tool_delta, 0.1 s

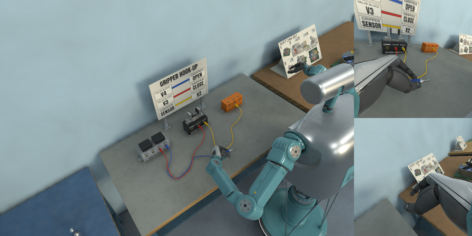R 616 1069 1376, -70 57 43, 53 0 85, 15, tips 15 26 124, 15 68 126, 6 43 74. L 131 1236 879, 68 63 37, 47 2 -88, 1, tips 17 -35 125, 16 -59 126, 6 -44 67. Base. Camera 1301, -10 72 69, 99 14 0

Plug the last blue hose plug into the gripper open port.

R500500500t500500500i500501500m500500500 L506485488512494487499t500491497i501508498m500500497 B500500500
